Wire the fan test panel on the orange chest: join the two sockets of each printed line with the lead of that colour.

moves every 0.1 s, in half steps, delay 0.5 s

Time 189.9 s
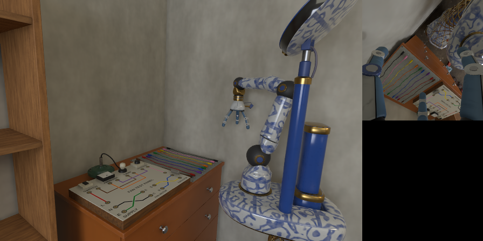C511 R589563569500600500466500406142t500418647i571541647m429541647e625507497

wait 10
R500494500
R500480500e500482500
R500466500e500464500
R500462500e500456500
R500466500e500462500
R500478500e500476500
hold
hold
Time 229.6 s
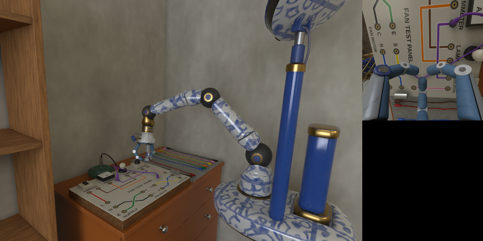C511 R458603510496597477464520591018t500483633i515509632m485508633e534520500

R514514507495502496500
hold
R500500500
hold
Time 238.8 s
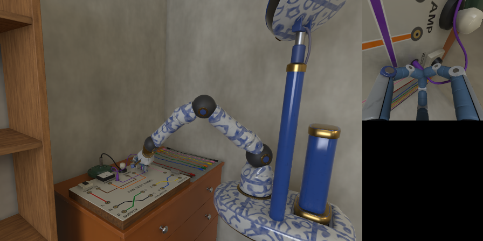C511 R450618536471569567470428562001t500494629i508505633m492504633e524526463

R520446454m498501500
R528434445499500497500t500499500
R535438464489500490500
R537450493479500483500
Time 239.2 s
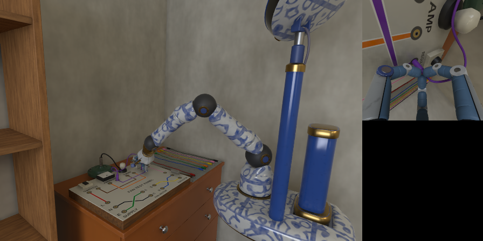C511 R451617535472569566469428562008t500487631i510506631m490505632e525524463

R539462516475500479500
R541472526473498478500
R547482536471496477500
R558488545472496475500
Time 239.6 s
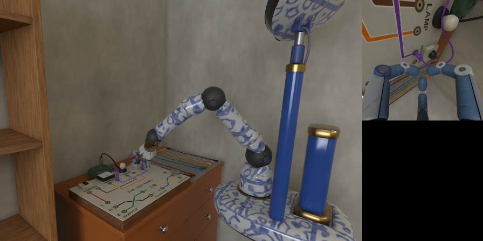C511 R455606526472570566469428562018t500484633i515509632m485508633e534515459

R572494554472494475500
R580498560473490478500
R587502564473490478500
R587502564473490478500
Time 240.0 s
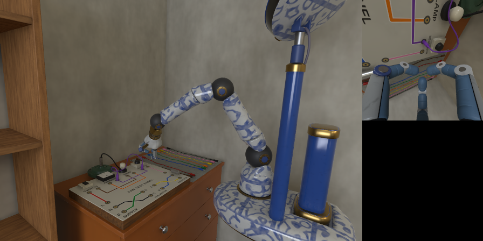C511 R464598527482583553459445573018t500483633i515509632m485508633e543507472

R584502565473488478500
R585504563473488478500
R587502564474490481500
R585502563474490481500
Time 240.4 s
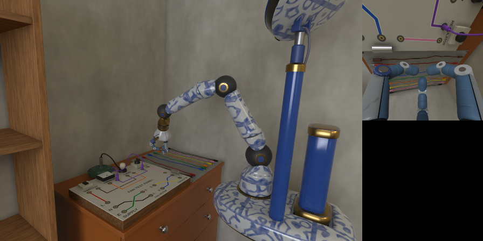C511 R479597537495594534448469579018t500483633i515509632m485508633e549505483

R585504563472488480500
R584508562471488482500
R584514562473490483500
R581528558475490483500
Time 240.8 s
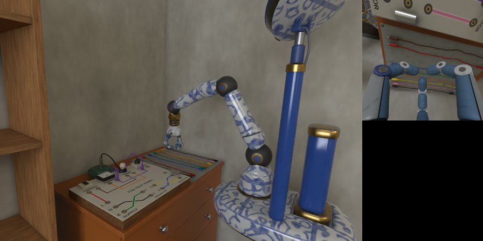C511 R499597550508599513438495578018t500483633i515509632m485508633e552505494

R567554550477492487500
R554576539481494489500
R543586531485496490500
R534584525486496491500
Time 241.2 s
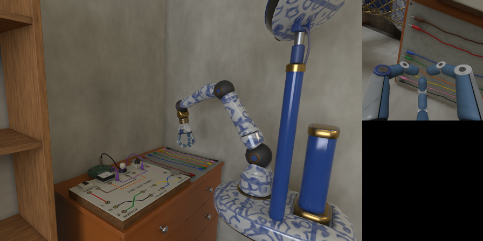C511 R518598563521598493432519571018t500483633i515509632m485508633e552510507

R526566519490496493500
R516544512495498496500
R509522504
R502504501500500500500
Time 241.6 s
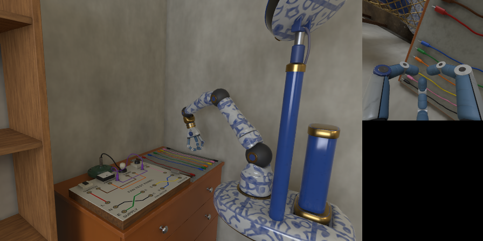C511 R534609574531592477431538561018t500483633i515509632m485508633e551522522

hold
R500500500
R503502499
R511512492501500503500
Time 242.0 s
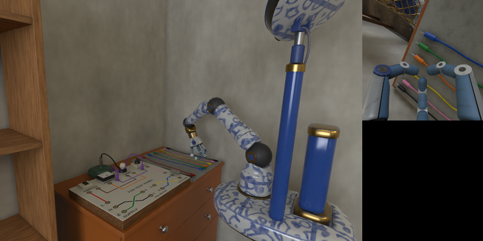C511 R540624578537588470432547556018t500483633i515509632m485508633e549533531

R518526484
R519536483501498503500
R516538485
R509532491502500501500
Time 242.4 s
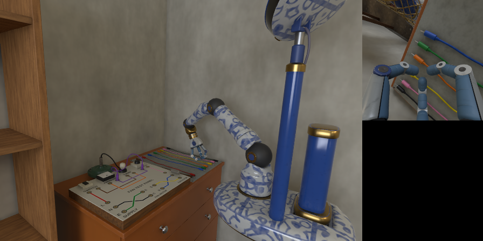C511 R540625578537588470432547556018t500483633i515509632m485508633e549533531

R504524497
R500514500
Rt500504501i496499501m504498500
Rt500504501
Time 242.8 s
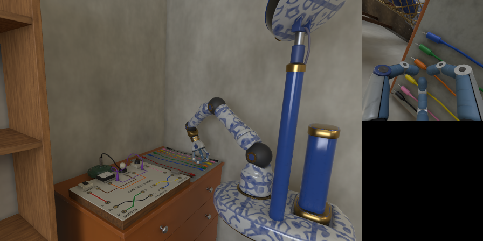C511 R544630576535589471431546556018t500483633i515509632m485508633e550532531

Rm504498500
Ri495498500m504498500
Ri495498500m504498500
Rt500499501i495498500m500501500
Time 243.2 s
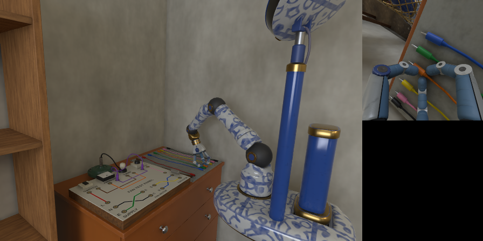C511 R545634575535589472430545556018t500482631i515508632m485508632e549532531

Ri499501500m501500500
Rt500502499i496500497m504498497
Rt500504499i494499496m506497496
R503510499
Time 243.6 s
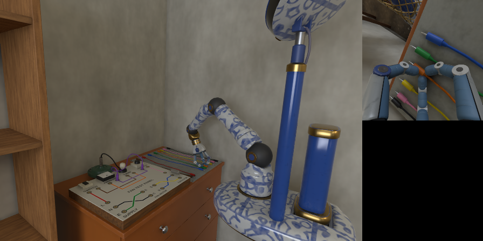C511 R545634575535589472430545556013t500483632i512506633m489506633e549532531

Rm507497496
Rt500502501i493499496
Rt500502501i492498496m507497496
hold
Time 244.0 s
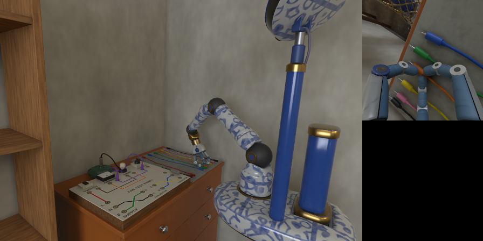C511 R544634575535589472430545556012t500482631i511504633m489505633e549532531

hold
R503480499502500501500
R501446498503500504500
R504412497511500510500t500502500
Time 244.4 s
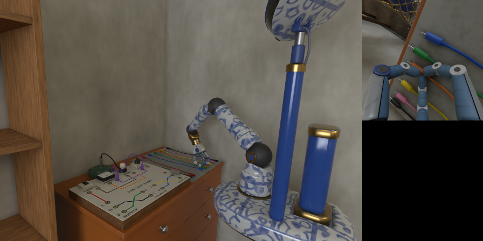C511 R544634575535589472430545556008t500485629i510503632m491504632e549532531

R505392494518500518500t500501501i494499497m506498497
R509382491521498521500
R509380491523498522500
R508378493523500522500t500502500i493498496m507497496
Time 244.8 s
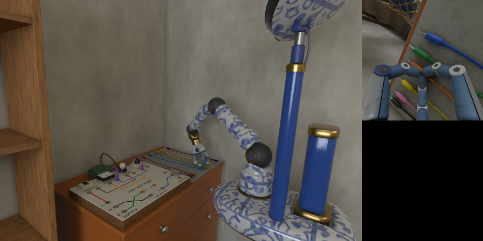C511 R545633575534590472430544556006t500486630i509503632m492503632e550531531

R510378494523500522500i492497495m508497495
R510380494523500522500t500503499i491497494m509496494
R509382491522500524500
R505384494522498524500i490497494
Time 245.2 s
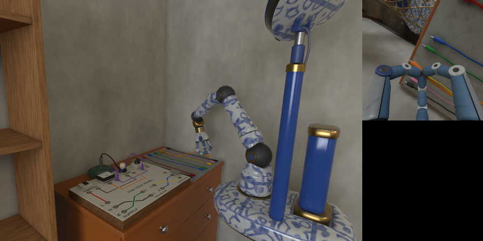C511 R546611574523596484425529560005t500487630i509503633m492503633e559514518

R497386501523498522500t500501500m509497494
R478400518523500522500
R457418535523500522500
R439444549519498520500m510497494
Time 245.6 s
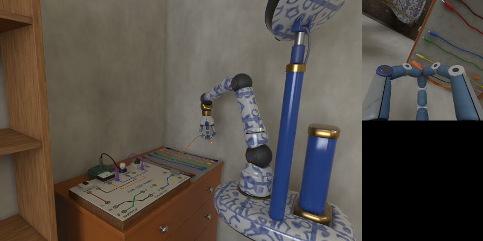C511 R547584573506600502422504563004t500488630i509503633m492503633e573500499

R429464555518498518500
R426480558515500514500t500502500i490497494
R426488558514500513500
R425490560515500514500
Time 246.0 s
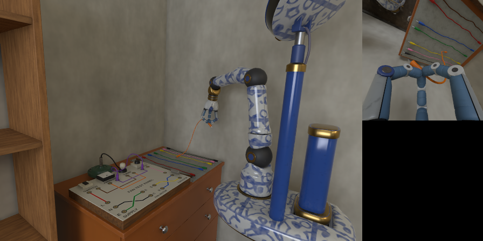C511 R545559574489597520423479561002t500490629i509502633m492502633e582495486

R427486556514500513500i489497493m510497493
R435470538512500512500
R449452514509498509500
R470432484506498505500
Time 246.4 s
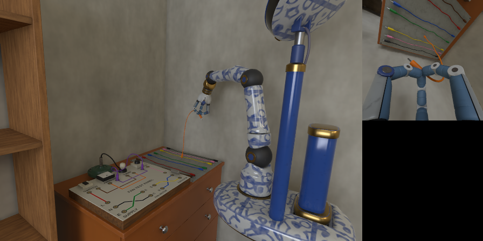C511 R531550585477592532427461556002t500490630i509502633m492502633e578497491

R484420464t500500501i492499495m508498495
R491414454
R491420449t500501500i491498494m509498494
R488438432495500497500i490498494m510497494
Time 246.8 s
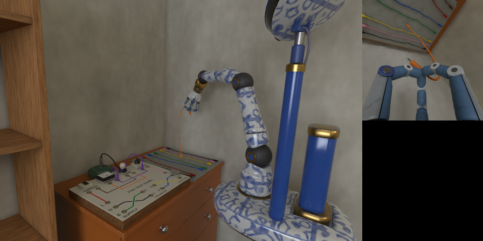C511 R515545597469586541431450552002t500490630i508501634m492502634e572500500

R484458408489500495500t500502499i490497493m510497493
R482478394486500491500i489497493m511497493
R481490387485500490500
R478496383483498490500
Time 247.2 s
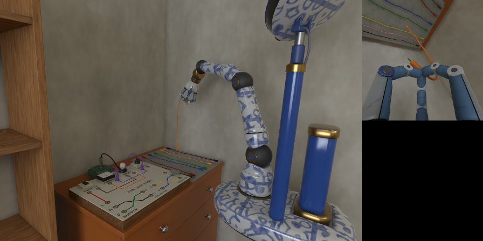C511 R510528590466584543431447550002t500490630i508502634m492502634e571500497

R478496383481498489500
R478496383481498489500
R478498383482500491500
R478496383482500491500
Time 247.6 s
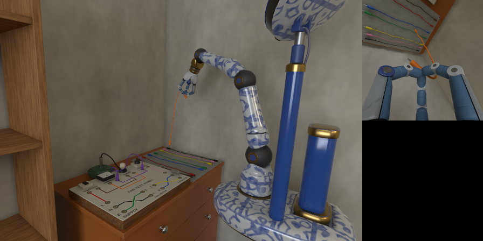C511 R507518572469587538430452553002t500491630i508502634m492502634e572498491

R480498384483498490500
R478510388485498490500
R479524395486498493500
R483540406
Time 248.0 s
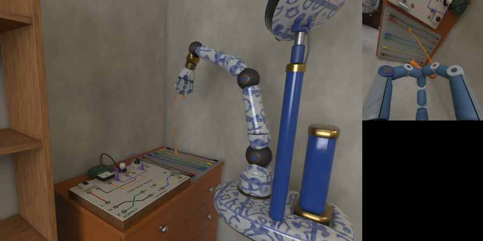C511 R503517546476593526426465558001t500491630i508502634m492502634e574496484

R485554420496500498500
R475566433501502503500
R459578447504502506500
R442584472507502508500
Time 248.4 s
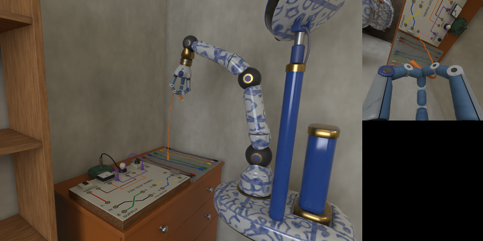C511 R498517520482597516424476561001t500491630i508502634m492502634e574496480

R428586492512502512500
R418588494513504515500
R417584489513504515500
R414580486515502516500
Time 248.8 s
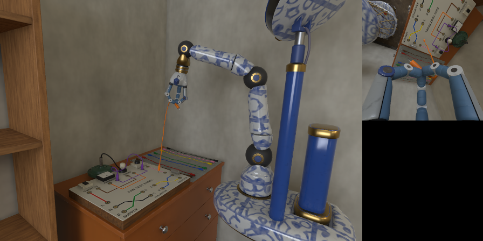C511 R493529502483598513424478562001t500491630i508502634m492502634e578495475

R410578479514502518500
R409576477514504518500
R407574476514504518500
R407574476514504518500
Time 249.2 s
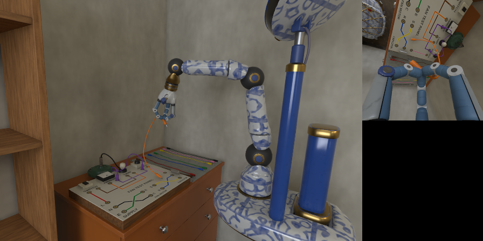C511 R478547498476595521428468561001t500491630i508502634m492502634e573495476

R407574476516502518500
R409576477516502518500
R409576477514502518500
R417580485513502515500
